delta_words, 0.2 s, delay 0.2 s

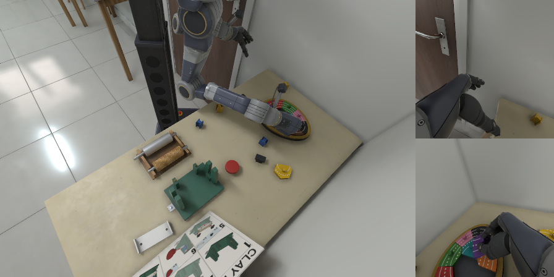R 381 638 470, 45 67 59, 80 0 -60, 4, tips 15 32 124, 16 57 126, 6 44 71, -10 41 63, -22 39 57. L 224 574 840, 70 69 -19, -26 0 -97, 96, tips 15 12 123, 21 -106 124, 4 -106 125, -13 -107 122, -28 -104 102. Base. Camera 1522, 5 87 50, 100 -5 0

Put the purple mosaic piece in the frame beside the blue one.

R left 45 down 10 away 27 ccw 15 close 3t501503499i501497499m500500500r500500500l501500499 L right 0t500500500i500500500m500500500 B500500500
